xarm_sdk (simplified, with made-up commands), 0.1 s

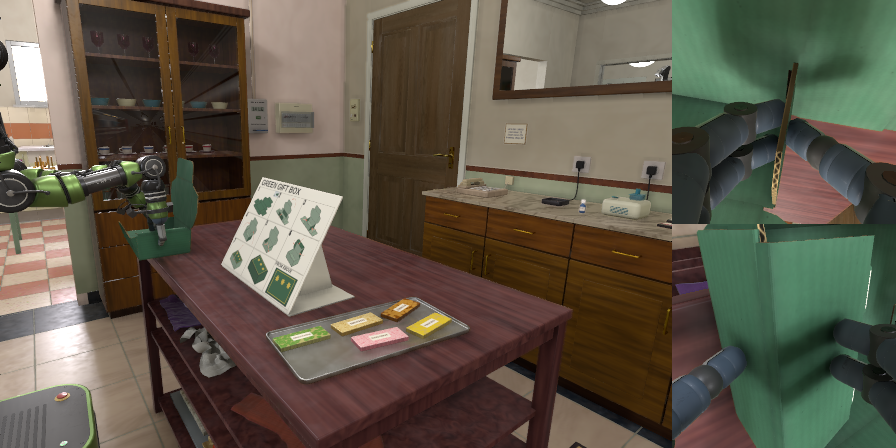R 488 -96 72, 5 55 -84, -5 84 54, 49, tips 0 -31 145, 12 37 146, -12 35 146. L 529 133 54, 50 -11 -86, 2 99 -12, 0, tips 0 8 145, 12 -6 147, -12 -7 146. Base. Camera 253 -1503 431, 54 81 -24, 84 -55 1
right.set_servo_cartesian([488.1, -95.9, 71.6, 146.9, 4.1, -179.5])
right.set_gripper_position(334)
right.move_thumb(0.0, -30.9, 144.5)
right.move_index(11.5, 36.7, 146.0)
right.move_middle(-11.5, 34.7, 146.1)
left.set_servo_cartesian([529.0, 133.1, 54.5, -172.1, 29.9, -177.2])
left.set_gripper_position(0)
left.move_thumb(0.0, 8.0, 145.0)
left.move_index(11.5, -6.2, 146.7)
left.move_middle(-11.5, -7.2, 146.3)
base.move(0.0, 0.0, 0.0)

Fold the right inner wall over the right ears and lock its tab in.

right.set_servo_cartesian([486.0, -93.7, 60.1, 147.9, 3.7, -179.8])
right.set_gripper_position(233)
right.move_thumb(0.0, -30.4, 144.5)
right.move_index(11.5, 32.4, 146.3)
right.move_middle(-11.5, 28.3, 145.6)
left.set_servo_cartesian([528.4, 132.8, 50.1, -172.2, 29.2, -177.3])
left.set_gripper_position(3)
left.move_thumb(0.0, -2.0, 141.2)
left.move_index(11.5, 10.8, 137.2)
left.move_middle(-11.5, 3.3, 142.1)
